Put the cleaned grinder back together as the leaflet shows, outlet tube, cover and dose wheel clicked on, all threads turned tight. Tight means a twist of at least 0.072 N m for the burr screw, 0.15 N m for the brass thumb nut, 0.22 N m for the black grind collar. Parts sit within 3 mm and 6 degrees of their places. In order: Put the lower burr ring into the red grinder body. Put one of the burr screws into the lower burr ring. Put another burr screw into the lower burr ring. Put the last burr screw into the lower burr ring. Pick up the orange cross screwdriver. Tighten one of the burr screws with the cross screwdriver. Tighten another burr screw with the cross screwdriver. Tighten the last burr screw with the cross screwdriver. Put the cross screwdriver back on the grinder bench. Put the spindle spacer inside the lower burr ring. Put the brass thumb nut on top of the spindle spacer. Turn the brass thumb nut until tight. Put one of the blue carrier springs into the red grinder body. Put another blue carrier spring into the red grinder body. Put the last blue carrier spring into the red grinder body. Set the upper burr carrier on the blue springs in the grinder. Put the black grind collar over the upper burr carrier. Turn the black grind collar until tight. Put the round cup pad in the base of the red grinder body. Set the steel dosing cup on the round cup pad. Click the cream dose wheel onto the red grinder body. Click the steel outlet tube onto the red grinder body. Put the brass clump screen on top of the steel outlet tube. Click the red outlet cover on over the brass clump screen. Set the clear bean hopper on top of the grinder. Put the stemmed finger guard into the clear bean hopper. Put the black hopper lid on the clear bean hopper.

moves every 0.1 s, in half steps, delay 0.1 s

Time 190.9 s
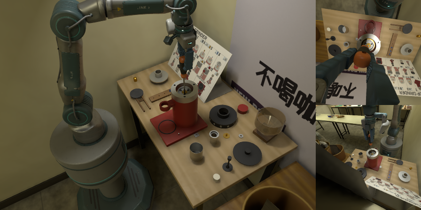C547 R510655449499600500490500600031e417589432

R511500489500626498500
R510500487500626500500
R507500483500626500500
R503500482500626500500
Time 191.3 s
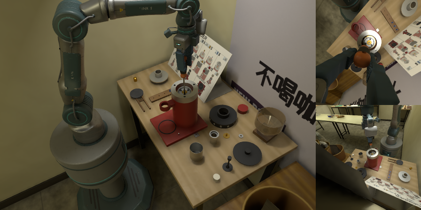C547 R513655447500600501570499571031e419590432

R499500482500626500500
R495500482500626500500
R489500483500626500500
R486500484500624500500
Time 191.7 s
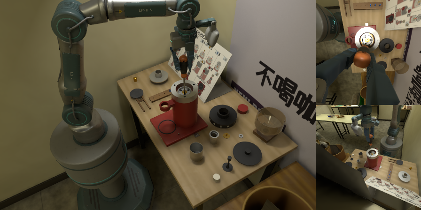C547 R512655443501600501600499492031e417589431

R483500487500624502500
R482500491501618502500
R486500496499578503500
R493500498500532503500
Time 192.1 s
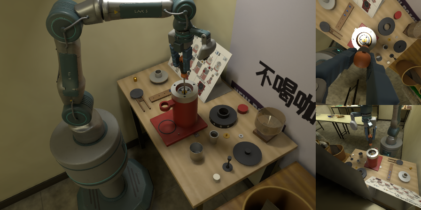C547 R510655441502600500567499426031e414589430

R497500500
hold
hold
hold
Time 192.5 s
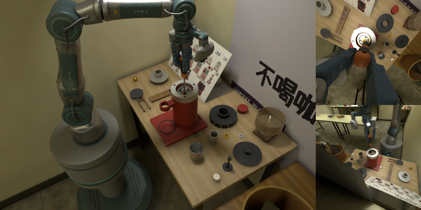C547 R510655441501600500565499424031e415589430

R496492502
R497484500499492502500
R502482504500452500500
R509490508500406500500
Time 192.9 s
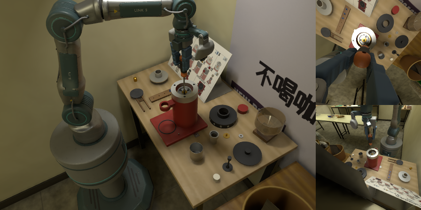C547 R510653441501600500573499432031e415589430

R514496512500380500500
R511498514500376500500
R505496515501376497500
R502496518502374498500
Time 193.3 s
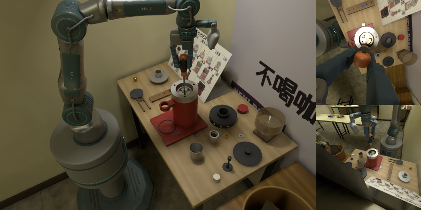C547 R512653444500600500600500499031e418590431

R498498518500374498500
R496500518500374500500
R491498515500376500500
R486496515500374500500
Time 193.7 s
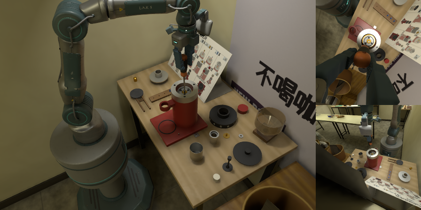C547 R512653447500600501565499576031e418590432

R482496512500374500500
R482498509500374500500
R481498505500376500500
R480498503500376500500
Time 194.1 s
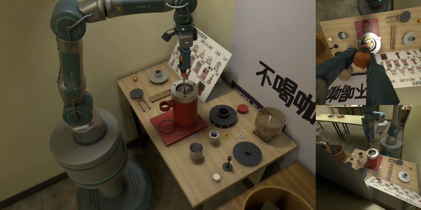C547 R510653449500600501483499599031e417589432

R480498499500374500500
R480498494498374499500
R482498490498374499500
R483496488500374500500
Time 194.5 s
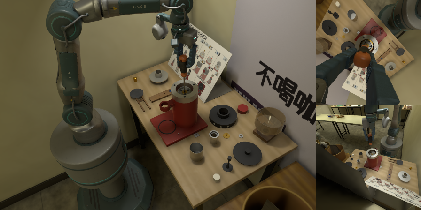C547 R506653449500600500414500551031e414589432

R489496485500374500500
R492498483498374500500
R496498482498374498500
R498498483498382500500
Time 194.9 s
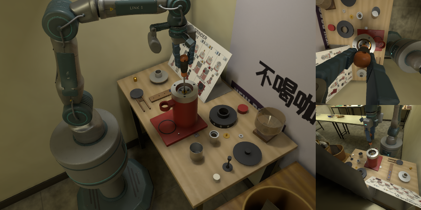C547 R504653445500600500410499456031e411588431

R497498488498424499500
R499498494498468499500
hold
R497496500
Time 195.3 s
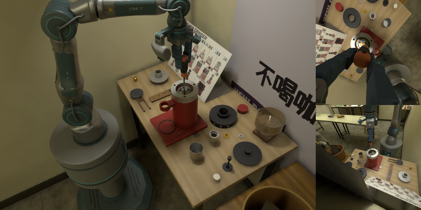C547 R504653444500600499430499429031e411588431

hold
R497498500
hold
R499502499
R499508499501498499500
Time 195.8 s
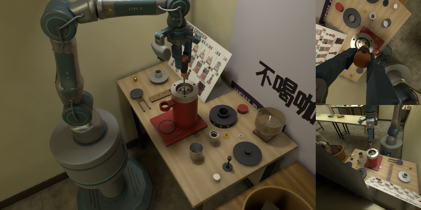C547 R504654444500600499430499429031e411588431

R497510503501524499500
R496504510501572501500
R497500519501610501500
R501500520502624501500
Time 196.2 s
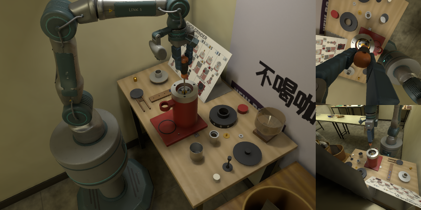C547 R504655445500600499407500463031e411588431

R503500519502626501500
R508500515502626500500
R511500513502626500500
R513500511502626499500
